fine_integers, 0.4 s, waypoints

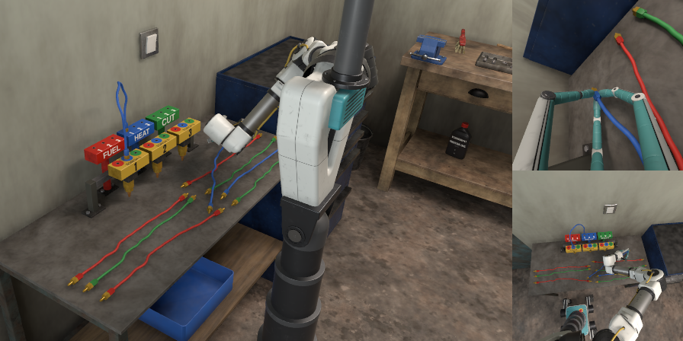R 562 -554 32, 37 -76 -54, -25 48 -84, 8, tips 0 -13 196, 8 4 198, -8 3 198. Base. Camera -290 876 929, 38 -76 -53, -87 -49 8
56172,-55366,3204,-6088,25152,-13833,753,0,-1335,19601,816,372,19820,-755,316,19792,0,0,0

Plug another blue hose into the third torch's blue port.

49378,-52191,9543,-8057,27703,-10251,4701,0,1264,18521,-3384,-1828,17220,3428,-1807,17198,18,-22,3
